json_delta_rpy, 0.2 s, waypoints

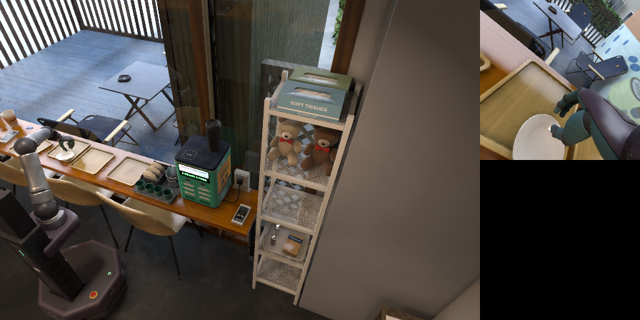R 554 349 53, -9 0 -100, 100 0 -9, 22, tips 15 28 124, 24 65 125, 7 65 125, -10 40 66, -21 39 60. Base. Camera -531 -1359 1474, 68 26 -68, 36 -93 0

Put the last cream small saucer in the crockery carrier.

{"arm": {"position": {"x": -9.2, "y": -0.5, "z": 0.8}, "rotation": {"roll": -0.2, "pitch": -3.7, "yaw": 0.0}, "thumb": {"thumb_x": 0.1, "thumb_y": -0.1, "thumb_z": 0.0}, "index": {"index_x": -0.3, "index_y": -0.6, "index_z": 0.1}, "middle": {"middle_x": 0.0, "middle_y": 0.1, "middle_z": 0.0}, "ring": {"ring_x": -0.1, "ring_y": 0.0, "ring_z": -0.5}, "little": {"little_x": 0.2, "little_y": -0.1, "little_z": 0.0}}}
